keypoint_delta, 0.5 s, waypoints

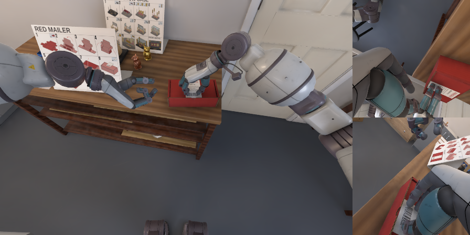R 79 476 451, -2 99 11, -100 -2 1, 29, tips 21 33 153, 30 83 154, 6 83 154. L -94 378 382, 83 12 55, -27 -78 56, 5, tips 21 -40 153, 24 -76 155, 9 -54 93. Base. Camera 1346, 0 84 54, 100 0 0

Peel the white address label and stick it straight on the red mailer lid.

R500505496504500498495500498t503498501i500500500m500500500 L500500500499496503501503498t500499500i499499500m500500499 B500500500
